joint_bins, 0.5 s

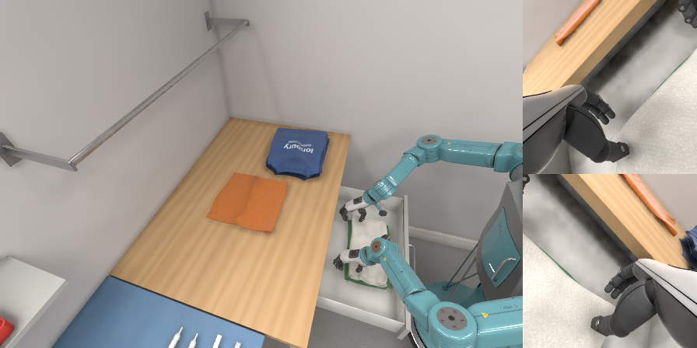R joints 84 30 -91 89 44 -64 65, 603 -122 707, -12 -2 -99, 99 8 -12, 45, tips 15 17 124, 21 77 125, 4 76 125. L joints 91 30 -101 93 46 -62 75, 590 119 708, -12 1 -99, -99 5 12, 46, tips 15 -16 125, 21 -77 126, 4 -77 125. Torso joints 178. Base. Camera 682 694 1730, 29 -66 -69, -94 -34 -6

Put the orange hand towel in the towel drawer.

130 129 123 128 116 136 137 117 128 128 128 128 128 128 128 128 128 126 128 128 128 113 131 135 116 128 128 128 128 128 128 128 128 128 128 128 128 128
